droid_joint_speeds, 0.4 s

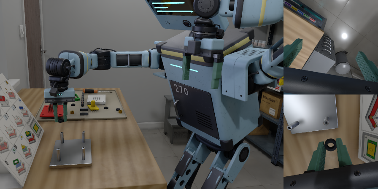R joints 111 24 -87 66 -92 92 -34, 618 -179 106, -1 0 -100, 97 -26 -1, 23. L joints 10 128 43 122 -45 89 -129, 332 277 337, 0 0 -100, 0 100 0, 110. Torso joints 441. Base. Camera 882 827 491, -52 -81 -26, -85 53 5

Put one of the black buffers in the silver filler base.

[0.00, 0.00, 0.00, -0.01, 0.00, 0.00, -0.01, 0.85, 0.00, 0.00, 0.00, 0.00, 0.00, 0.00, 0.00, 0.00, 0.000, 0.058, 0.147, 0.112]
